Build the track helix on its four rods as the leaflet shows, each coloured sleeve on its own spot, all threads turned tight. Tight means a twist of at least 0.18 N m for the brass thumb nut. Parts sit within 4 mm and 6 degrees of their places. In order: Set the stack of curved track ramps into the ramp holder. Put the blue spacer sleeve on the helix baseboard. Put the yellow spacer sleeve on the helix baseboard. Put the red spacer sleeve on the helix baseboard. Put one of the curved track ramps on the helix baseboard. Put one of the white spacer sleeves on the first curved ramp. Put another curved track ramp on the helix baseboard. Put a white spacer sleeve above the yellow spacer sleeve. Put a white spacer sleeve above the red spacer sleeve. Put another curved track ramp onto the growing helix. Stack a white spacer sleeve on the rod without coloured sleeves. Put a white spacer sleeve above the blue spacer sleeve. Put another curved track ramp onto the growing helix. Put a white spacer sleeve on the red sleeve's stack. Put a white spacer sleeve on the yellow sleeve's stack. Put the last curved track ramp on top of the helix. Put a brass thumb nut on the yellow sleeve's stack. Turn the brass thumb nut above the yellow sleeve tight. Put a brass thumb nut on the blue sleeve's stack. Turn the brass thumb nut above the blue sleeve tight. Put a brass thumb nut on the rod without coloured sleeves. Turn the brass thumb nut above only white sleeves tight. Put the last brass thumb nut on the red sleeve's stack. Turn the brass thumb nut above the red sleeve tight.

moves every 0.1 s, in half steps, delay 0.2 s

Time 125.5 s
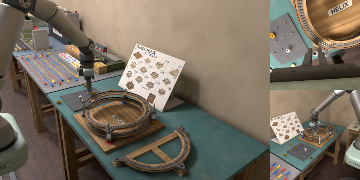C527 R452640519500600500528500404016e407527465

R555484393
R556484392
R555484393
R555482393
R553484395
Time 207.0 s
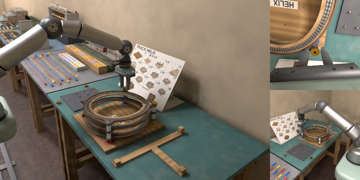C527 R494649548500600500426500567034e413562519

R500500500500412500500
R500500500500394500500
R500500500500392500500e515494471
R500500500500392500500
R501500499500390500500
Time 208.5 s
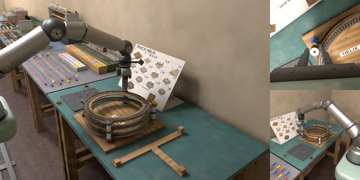C527 R494649547500600500542500409034e422561502

R500500500500392500500
R500500500500390500500
R500500500500390500500e515510474
R500500500500392500500
R500500500500392500500
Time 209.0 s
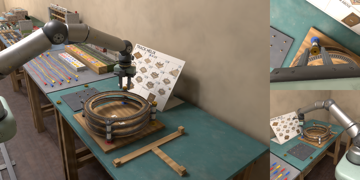C527 R494649547500600500598500480034e424562497

R500500500500392500500
R500500500500392500500
R500500500500390500500
R500500500500390500500
R500500500500396500500
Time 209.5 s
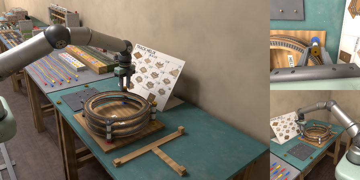C527 R494649547500600500566500575034e428565491

R500500500500424500500
R500500500500454500500
R500500500500478500500
hold
hold
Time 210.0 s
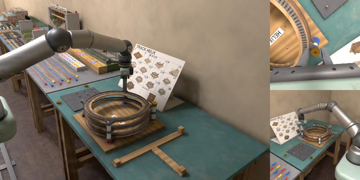C527 R494649547500600500492500600034e430568488

R500500500500500500466
hold
hold
hold
hold
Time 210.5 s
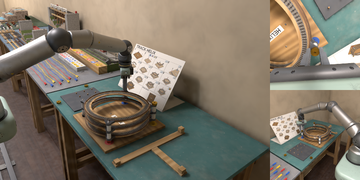C527 R494649548500600500489500599023e430568488

hold
R500500500500546500500
R500500500500592500500e495494512
R500500500500608500500
R501500499500610500500
R501500499500610500500
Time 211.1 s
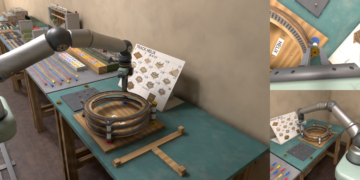C527 R494649548500600500543500590023e429566490

R501500499500610500500
R501500499500610500500
R501502499500608500500
R501502499500608500500
R503502497500610500500
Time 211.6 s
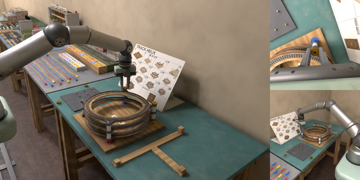C527 R494649548500600500600500508023e426563496

R503502497499610501500
R503502497499610501500
R503502497500610500500
R503502497499608499500e491496516
R501502496497608500500
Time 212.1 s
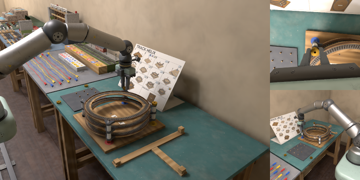C527 R495649548500600501557501418023e422562502

R501502496499608501500
R501502496500610500500
R500502497499610499500
R500502497497610500500
R500502497499610501500
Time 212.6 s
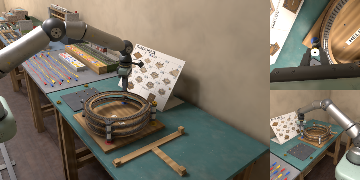C527 R495649548500600501458500409023e419561507

R500502497500608500500
R500502497499608499500
R500502497497610500500
R499502499499610501500
R499502499499608501500
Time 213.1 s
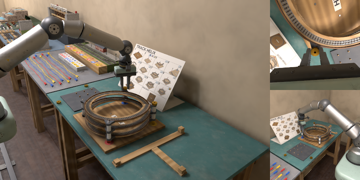C527 R494649547500600501402500480023e417561512

R499502499499604501500
R499502499499578501500
R499502499497548500511
R500502497497522500500
R500500500500506500500
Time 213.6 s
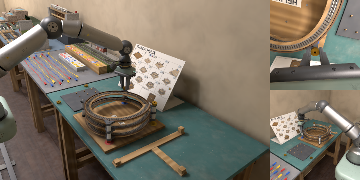C527 R494650547500600500424500565033e413562519

hold
R500500500500492500500
R500502500500452500500
R500500500500412500500
R499498501500394500500e514492472
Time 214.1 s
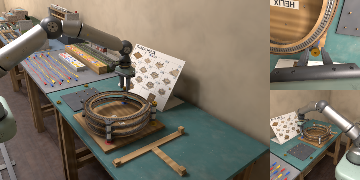C527 R494650547500600500417500555034e414562518

R499500501500392500500
R500500500500392500500
R500500500500390500500
R500500500500390500500
R500500500499392501500
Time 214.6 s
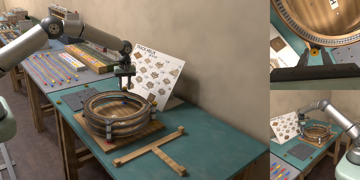C527 R494650547500600500410500457034e417560511

R500500500499392501500
R500500500500390500500
R500500500501390501500
R500500500501392501500
R500502500500392500500
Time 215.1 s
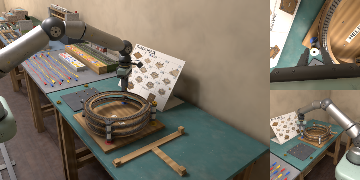C527 R494650547500600500492500400034e420561505

R500500500500390500500
R500500500500392500500
R500500500500392500500
R499500501500390500500e514508475
R500500500500390500500
